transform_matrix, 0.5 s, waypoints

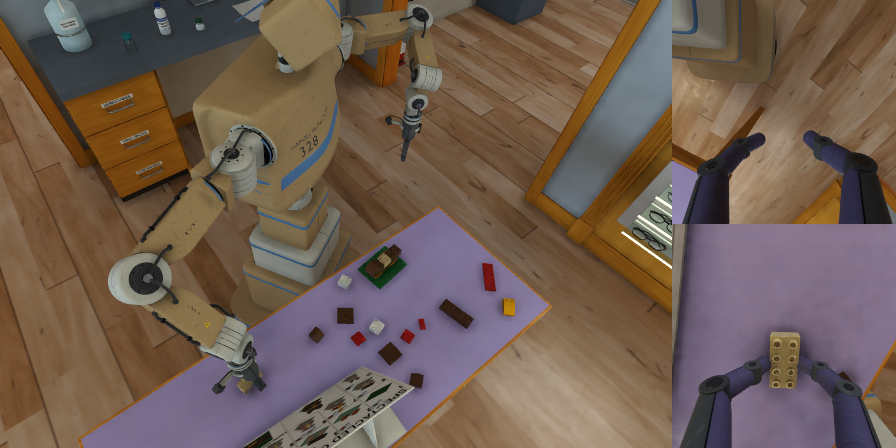R 149 -558 741, 1 0 -100, -96 28 -1, 25, tips 0 -21 145, 0 20 146. L 280 342 807, 0 0 -100, -13 99 0, 43, tips 0 31 146, 0 -29 147. Base. Camera 464 -783 1861, -22 56 -80, 92 39 2
right matrix: -0.281 -0.960 0.006 0.149 -0.960 0.281 -0.002 -0.558 0.000 -0.006 -1.000 0.741; gripper: 0.025; thumb: 0.000 -0.021 0.145; index: 0.000 0.020 0.146
left matrix: -0.992 -0.126 0.002 0.280 -0.126 0.992 -0.003 0.342 -0.002 -0.003 -1.000 0.807; gripper: 0.043; thumb: 0.000 0.031 0.146; index: 0.000 -0.029 0.147
base: 0.000 0.000 0.000

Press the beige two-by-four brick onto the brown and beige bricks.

right matrix: -0.282 -0.960 0.006 0.152 -0.960 0.282 -0.002 -0.554 0.000 -0.006 -1.000 0.761; gripper: 0.010; thumb: 0.000 0.008 0.131; index: 0.000 -0.022 0.122
left matrix: -0.992 -0.126 0.002 0.279 -0.126 0.992 -0.004 0.343 -0.002 -0.004 -1.000 0.807; gripper: 0.044; index: 0.000 -0.030 0.147
base: 0.000 0.000 -0.001
